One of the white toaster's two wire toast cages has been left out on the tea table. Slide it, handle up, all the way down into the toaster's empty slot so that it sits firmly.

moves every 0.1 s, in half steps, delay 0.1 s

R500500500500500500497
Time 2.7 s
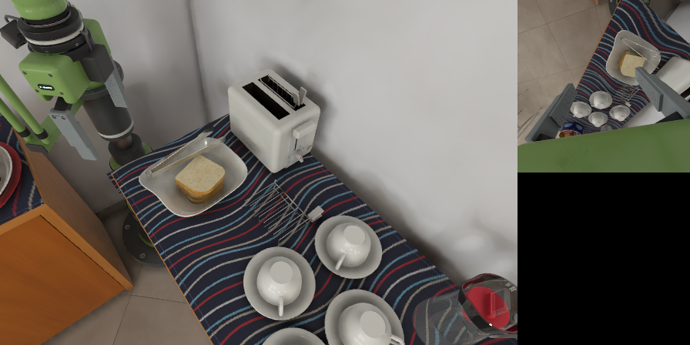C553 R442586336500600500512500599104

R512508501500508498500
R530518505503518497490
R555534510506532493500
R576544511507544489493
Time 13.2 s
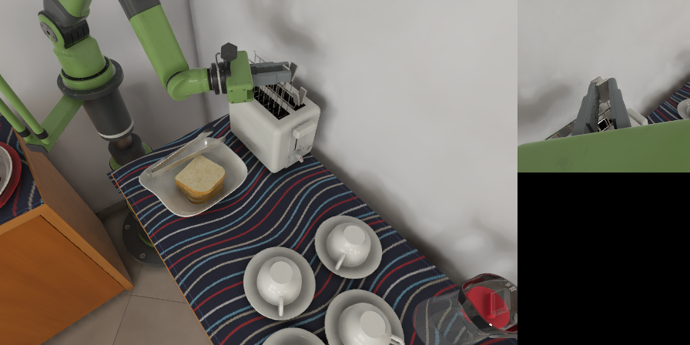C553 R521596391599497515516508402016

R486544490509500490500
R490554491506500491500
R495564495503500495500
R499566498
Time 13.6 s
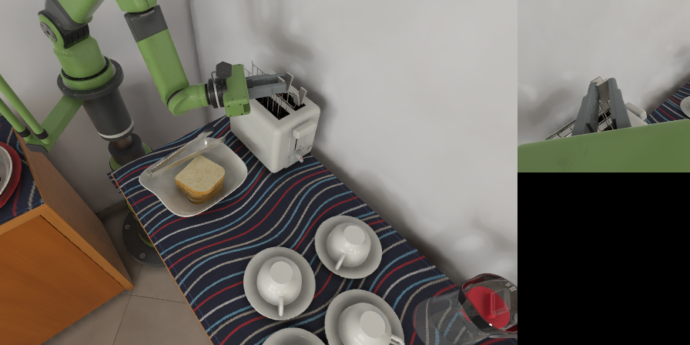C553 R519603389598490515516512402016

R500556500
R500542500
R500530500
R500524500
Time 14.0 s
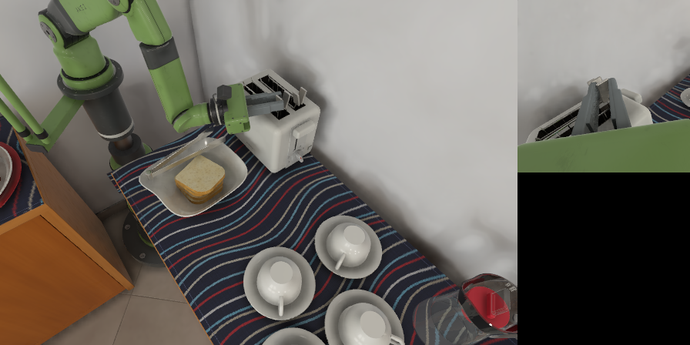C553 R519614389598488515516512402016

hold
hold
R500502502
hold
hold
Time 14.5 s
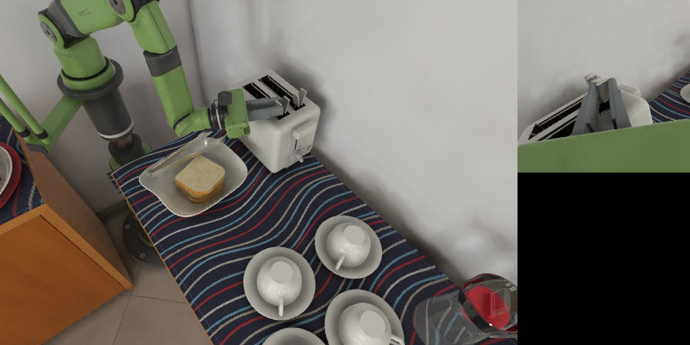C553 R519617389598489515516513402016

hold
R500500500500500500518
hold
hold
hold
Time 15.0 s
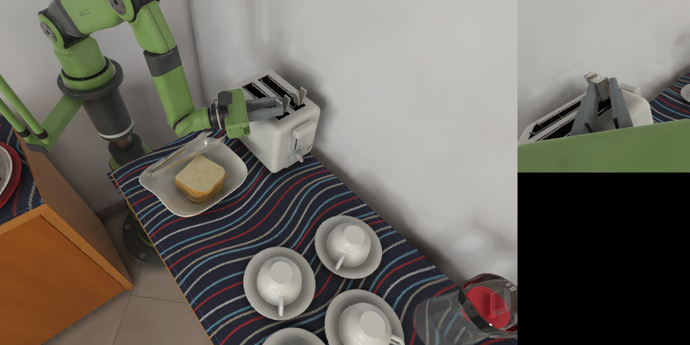C553 R519617389598489515516513402024

hold
hold
R494496499500500500504
R483486496
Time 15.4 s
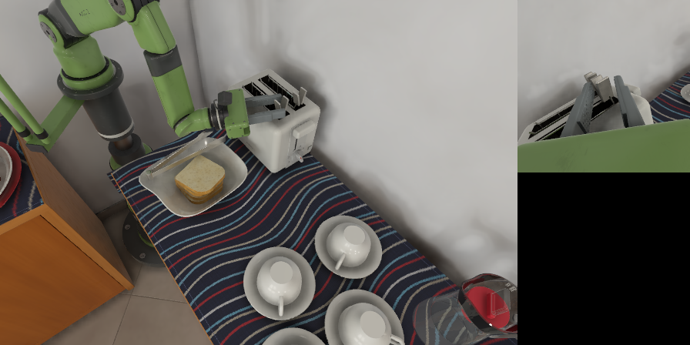C553 R519617389598489515516513402037

R472472495500500500506
R466460496
R466442496500500500509
R470426495
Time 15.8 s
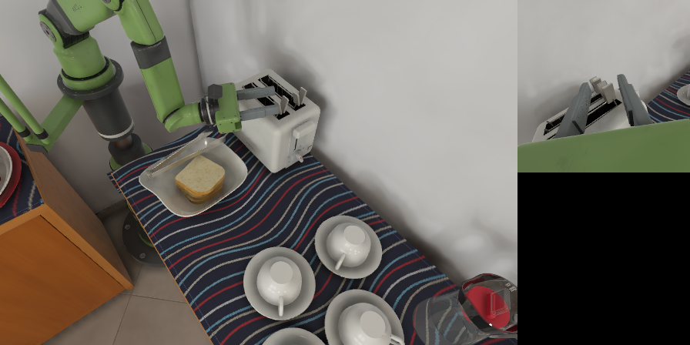C553 R513612388598489515516513402047

R476420496500500498508
R480426497
R486442499500500500503
R492460498
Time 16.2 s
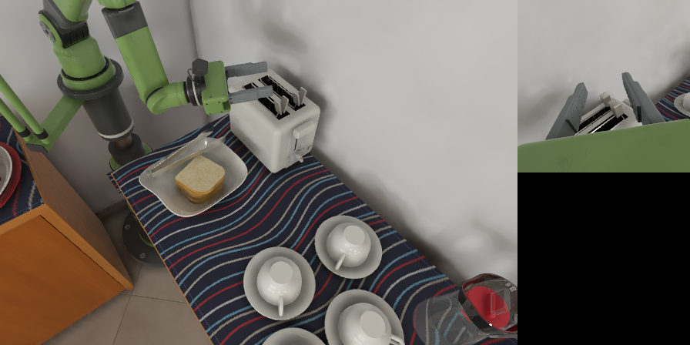C553 R508597387598488515516513402062

R496478499
R498490500
hold
hold
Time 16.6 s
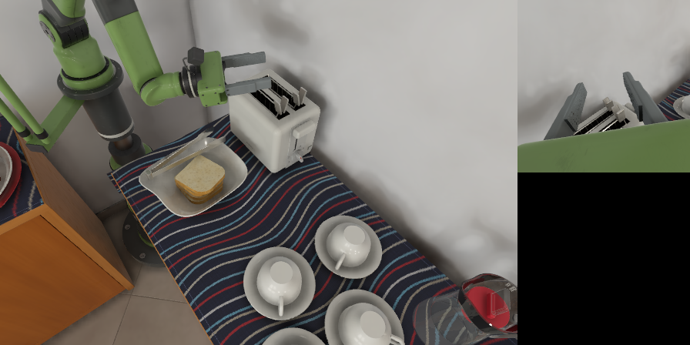C553 R507592387598489515516513402063

hold
hold
hold
hold
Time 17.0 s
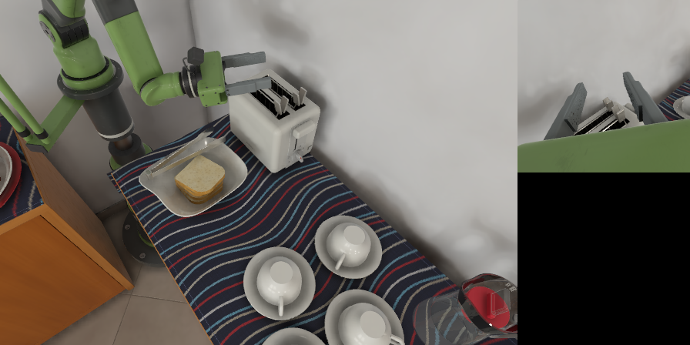C553 R507592387598489515516513402063

hold
hold
hold
hold
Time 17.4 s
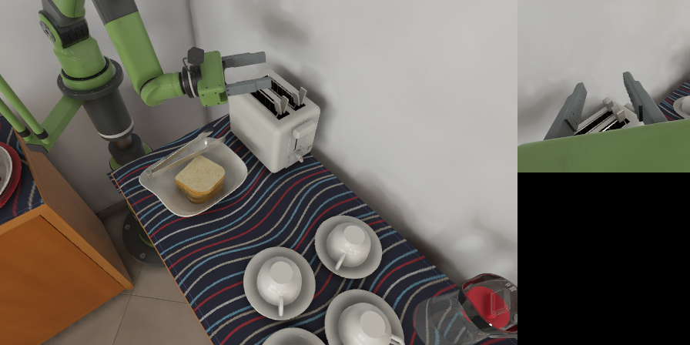C553 R508592387598489515516513402063

done
